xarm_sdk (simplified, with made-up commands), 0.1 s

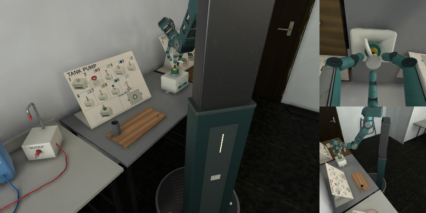R 536 7 204, 0 0 -100, -24 97 0, 47, tips 0 -31 152, 28 16 153, -28 16 152. Base. Camera -737 350 692, 83 -15 -54, -20 -98 -3
arm.set_servo_cartesian([535.9, 7.1, 204.3, 179.9, -0.1, -166.0])
arm.set_gripper_position(270)
arm.move_thumb(0.0, -31.4, 152.2)
arm.move_index(27.7, 16.0, 152.5)
arm.move_middle(-27.6, 15.9, 152.1)
base.move(0.0, 0.0, 0.0)

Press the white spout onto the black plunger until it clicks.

arm.set_servo_cartesian([535.4, 6.8, 204.3, 179.9, -0.2, -164.1])
arm.set_gripper_position(271)
arm.move_thumb(0.0, -31.5, 152.2)
arm.move_index(27.7, 15.8, 152.6)
arm.move_middle(-27.9, 15.6, 152.0)
